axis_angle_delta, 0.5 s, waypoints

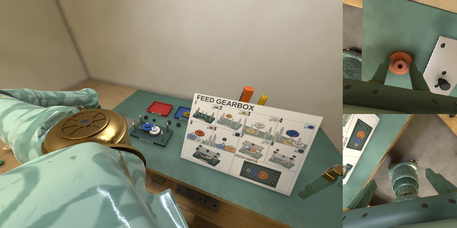R 410 -27 249, 0 0 -100, 0 -100 0, 110. L 24 680 21, 0 0 -100, 77 64 0, 44. Base. Head 62 39. Camera 131 75 523, 37 69 -63, 88 -47 0

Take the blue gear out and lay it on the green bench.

right position: 0.1 0.0 0.0
left position: 1.9 -1.0 3.9; rotation: -0.17 -0.39 0.91 0.7; gripper: 4.4
base: 0.1 0.0 0.0
head: -0.4 0.1
